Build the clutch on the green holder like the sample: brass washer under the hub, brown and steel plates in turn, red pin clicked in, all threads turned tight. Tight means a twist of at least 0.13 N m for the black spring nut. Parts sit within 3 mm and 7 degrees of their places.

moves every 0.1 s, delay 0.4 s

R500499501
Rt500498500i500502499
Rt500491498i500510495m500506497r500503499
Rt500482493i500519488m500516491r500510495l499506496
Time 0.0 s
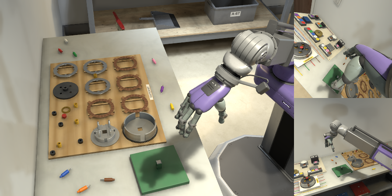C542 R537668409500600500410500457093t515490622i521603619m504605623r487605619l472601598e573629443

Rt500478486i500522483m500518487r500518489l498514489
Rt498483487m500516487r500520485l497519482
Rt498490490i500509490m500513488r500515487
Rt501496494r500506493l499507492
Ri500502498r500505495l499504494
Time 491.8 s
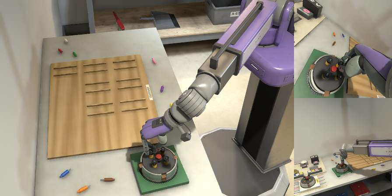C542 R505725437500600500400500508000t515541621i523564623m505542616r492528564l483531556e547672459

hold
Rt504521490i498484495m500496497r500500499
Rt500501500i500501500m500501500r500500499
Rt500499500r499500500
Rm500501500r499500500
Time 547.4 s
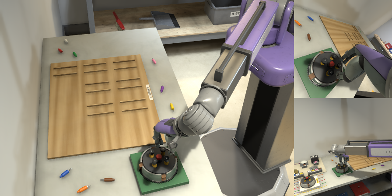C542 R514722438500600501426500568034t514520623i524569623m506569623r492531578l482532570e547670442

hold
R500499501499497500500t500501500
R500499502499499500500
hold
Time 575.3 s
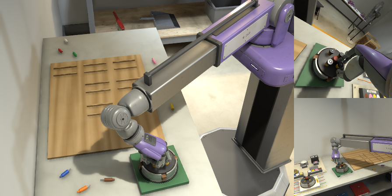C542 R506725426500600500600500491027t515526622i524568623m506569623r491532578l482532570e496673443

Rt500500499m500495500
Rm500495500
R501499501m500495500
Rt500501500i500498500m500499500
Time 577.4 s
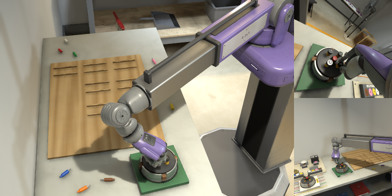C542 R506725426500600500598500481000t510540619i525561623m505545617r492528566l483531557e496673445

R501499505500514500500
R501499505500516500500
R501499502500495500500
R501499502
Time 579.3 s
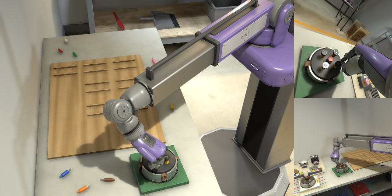C542 R506725423500600499592500461000t516556615i524554621m505536614r492528564l483531556e497672449

R499499506t502506492i500491497m499507501r500500503l500500502
R499499507t500481504i504507502m501524506r499502510l500500507
Rt499467508i504516503m499530507r499502509l500500509
Rt498466509i501513502m497529507l499500507
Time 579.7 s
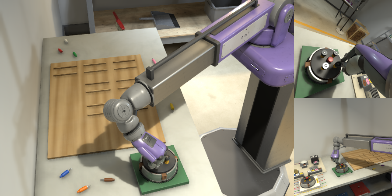C542 R506725424500600499592500461000t514557614i523554621m504536614r492528564l483531556e498672449

Rt498467510i500506501m498523506r500501503
Rt501467509i499504500m500510502r500501503l500500502
R499504504t505470508m501503501r500501503l500501502
Rt503490503i499502500m502500501l500501505
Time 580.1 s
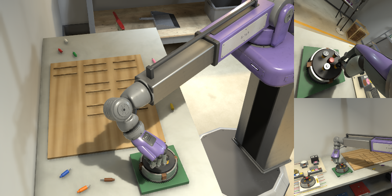C542 R506724424500600499592500461000t515553611i527565623m504555617r491530573l483531564e498672450

Rt501503500i499500500m502499501
Rt500508500i499499500r500500501
Rm501499501
Rt499504500
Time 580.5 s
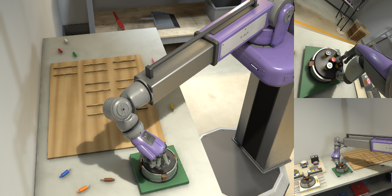C542 R506725426500600500592500461039t515517622i526571624m503571621r491531577l482532567e497673450

hold
R500497501499499500500t500502500i499499499m501499500
R500494501499495500500
R500492501500487500500
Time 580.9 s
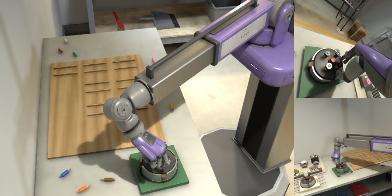C542 R506725425500600500592500461031t515524622i525570624m505570622r491531579l482532570e498673450

R500493501500473500500
R501495501500464500500
R501496501500466500500
R501496501500474500500
R501497501500485500500
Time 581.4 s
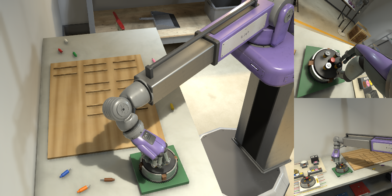C542 R506724425500600499594500465028t515526622i524569623m506569622r491531579l482532570e497671448

R501499501500494500500
hold
hold
hold
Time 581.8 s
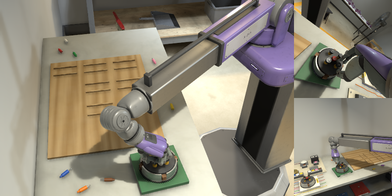C542 R506722425500600499599500510028t515526622i524569623m506569622r491531579l482532570e496670438

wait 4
R500498502
hold
hold
R500499502
hold
hold
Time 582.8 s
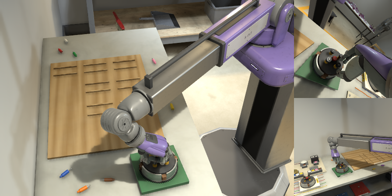C542 R506722425500600499599500516028t515526622i524569623m506569622r491531579l482532570e497670436

R500501502500504500500
R500502502501508500500
R500504503501511500500
R501504503501512500500
R501505503500513500500
R500504502500511500500
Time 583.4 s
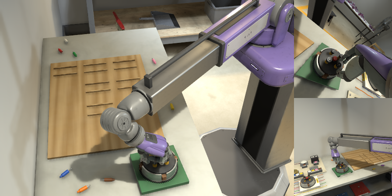C542 R506722425500600499599500513028t515526622i524569623m506569622r491531579l482532570e496670437

R500502502500507500500
hold
hold
hold
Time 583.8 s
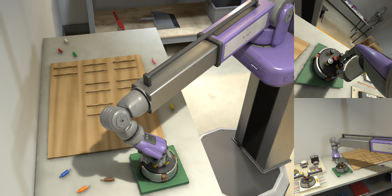C542 R506724426500600500600500498028t515526622i524569623m506569622r491531579l482532570e496672441

Rt500503500i500498500m500498500
Rt500505500i500496500m500496500
hold
Rt500505500i500496500m500496500
Rt500504500i500496500m500496501
Rt500504500i500496500m500496501
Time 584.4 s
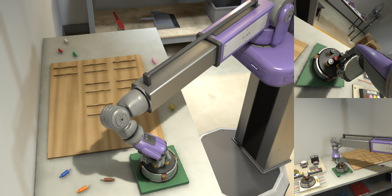C542 R506725426500600500600500492026t515527622i524568623m506568622r491531579l482532570e496673442

Rt500504500i500496499m500496500
Rt500504500i499500500m500494500
Rt500499500i500501500m500494500
Rt501508497i499496499m500496498r500500499
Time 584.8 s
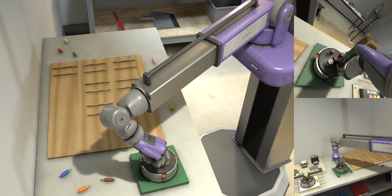C542 R506725426500600500600500492016t515533622i524564623m506563623r491531579l482532570e496673442

Rt503524488i498487496m499489493r500499496l501500497
Rt503528486i498486496m499487492l502499496
R500498502500501500500t503528486i498485496m499487493r500499496
Rt504529485i497484495m499486493r500499496l502499496
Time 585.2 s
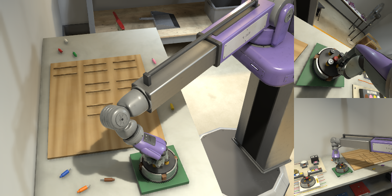C542 R506725426500600500600500492012t515534622i524563623m507559624r491531579l482532570e496673442

Rr500499496l501499496
R501499501500501500500r500499496l501499496
R501499501500502500500t504529484r500499496l501500496
R501498501500504500500t504530483i498483494r500499496
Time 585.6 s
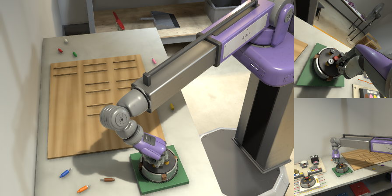C542 R506725426500600500600500492007t516537621i524561623m506558622r491531575l483531566e496673442

R501498501500506500500t504531482m499486492r500499496l500500498
R500498502500507500500t504531482i497483494m499485492r500499496l500500498
R500499502499508501500t504531482m499484492r500500496
R501498502499509501500t505532482i495482494r500500496l500501499
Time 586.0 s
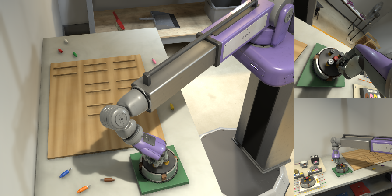C542 R506725426500600501599500490007t515537621i523561622m506557622r492529571l484530560e496673443

R501498501500510500500t506531482l500501499
R502498501500510500500t508534478i495474490r500500497
R502499501500511500500t509536476i495470488m502492496r500500497
R502499500499512500500
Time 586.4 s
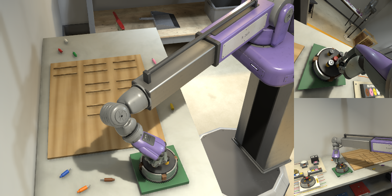C542 R506725426500600500598500480002t514539620i525561622m503552620r492528567l483530558e496673445

R501499501499513500500t509537475i494470487m501491495
R502499503500515500500i493473489m499492496
R502499503500514500500
R502499503500511500500i492468486m499493496
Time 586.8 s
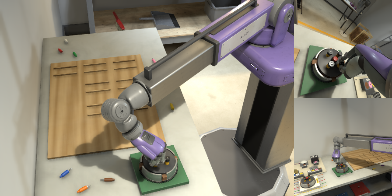C542 R506725427500600501595500468000t513541620i525562623m504549619r492528565l483531556e496673449

R502500503500507501500
R502500503500506500500i493467486m498494497
R502500503500505500500
R502500503500505500500
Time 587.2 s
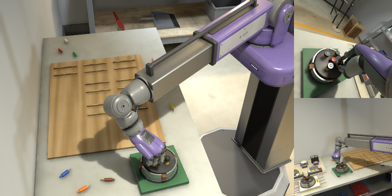C542 R505725426501600500586499450001t516540620i526564623m507548619r492528564l483531556e498673453

R502499502500507500500t509535477i494468487m499488492
R502499502500512500500
R502499502500515500500
R502499502500516501500
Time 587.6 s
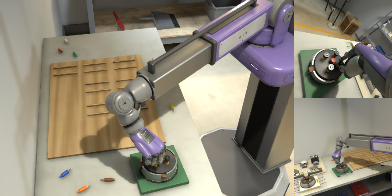C542 R505725427501600500582500443000t513542620i525563623m505547619r492528564l483531556e499673456

R501499502500516501500
R501499502500517500500t511536476m499491493
R501499502500517500500
R501499502500517500500
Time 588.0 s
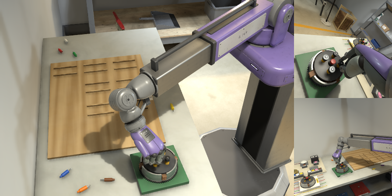C542 R506725427501600500571500430000t512542620i525563623m505544617r492528564l483531556e501673460

R501499502500517501500t512535476i494468486
R501499502500517500500
R502499501500517500500
R502499501500517500500
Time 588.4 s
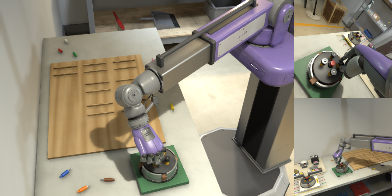C542 R506725427501600500554500416000t512542620i525563623m505544617r492528564l483531556e505673464

R502499502500515501500
R501498502499511501500
R501499501499508501500
R501499501500506500500t513535477i493467486
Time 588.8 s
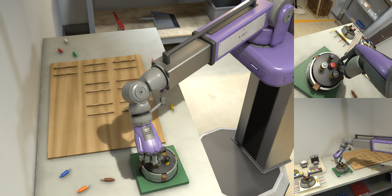C542 R506725427501600501534500406000t512542620i525562623m505544617r492528564l483531556e510673468

R501498501500506500500
R502498501500505500500
R502498501500508500500
R501499501500512500500
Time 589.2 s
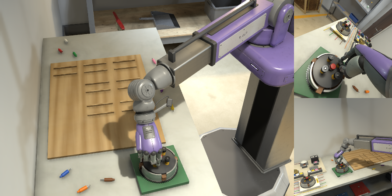C542 R506725427500600500520500402000t512542620i525562623m505544617r492528564l483531556e515673471

R501499501500515500500
R501498501500517501500t515536476i493467485
R501498501500517501500
R501498501500517501500
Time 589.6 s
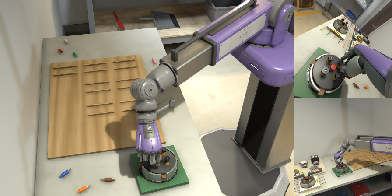C542 R506725427501600500513500401000t512541620i525562623m505544617r492528564l483531556e517672471

R501498501500514500500
hold
hold
hold
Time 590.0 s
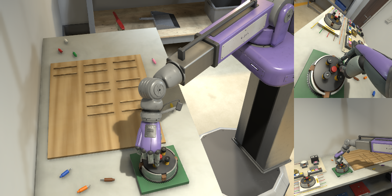C542 R506725427500600500490500401000t512541620i525562623m505545617r492528564l483531556e522672473

Rt509520491i496482495m499495497r500500499
Rt501500500i500501500m500499500r500499500
Rt500499500m500501500r499500500
R501499501i499501500r500500499
Rt501500499i499500500m500502499r500500499
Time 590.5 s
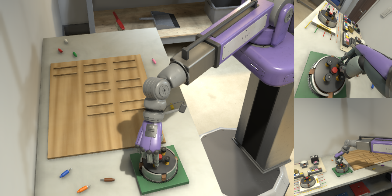C542 R506725427501600500480500402000t511541620i525562623m505545617r492528564l483531556e525672473

Rt500500499i499501500m500502500
Rt500497499i499504500m500506501r500500501l500500501
Rt502492501i499507500m501516504r500500503l500500502
Rt502489501i498509499m501525505r499502507l499500507
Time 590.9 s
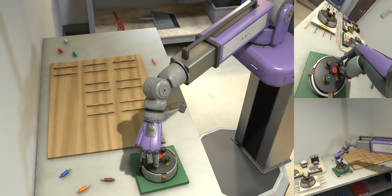C542 R506725427500600500480500402001t511538621i526564623m506545618r492528565l483531556e525672473

Rt502492501i499505499m500527506r500501507l500501510
Rt501495501i499500500m500523504l500500506
Rt502496501i500497500m500504501r500501503
Rt503496501i500497500m500495500r500501503l500501502
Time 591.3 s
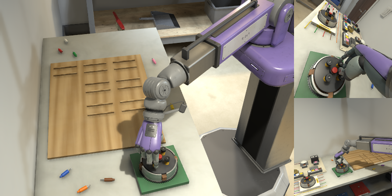C542 R506725428500600500480500402013t513533621i525569623m506551617r492528567l483531558e526672473

Rt503496501i500498500l500501502
Rt503496501m500496500r499501504l500501506
Rt503495501
Rt504495502l500501502
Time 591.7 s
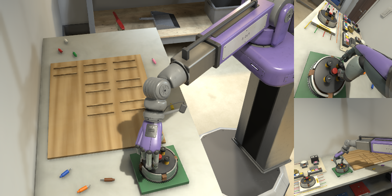C542 R506725427500600500480500402030t513528621i524571623m506575623r492530574l482531565e526672473

Rl500501501
R501497502500499500500t504494502
R501493502499495500500l500500501
R501492501499485500500t504494501
R501494501500471500500
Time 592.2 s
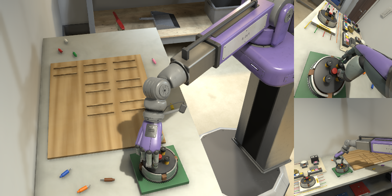C542 R506725427500600500480500402027t514528621i524569623m506569623r491531579l482532570e526672473

R500497501500458500500t500501500
R499498501500448500500t498503499
R498497501500443500500t495504499
R498497501500441500500t494501499
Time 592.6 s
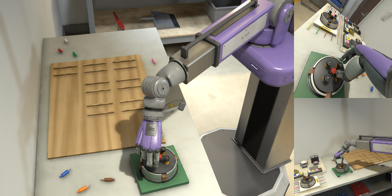C542 R506723427500600500488500401032t517523623i524569623m506569623r491531579l482532570e524671473

R499498501500442499500
R499498500500444499500t499500500
R500498499500452499500
R500498499501463499500
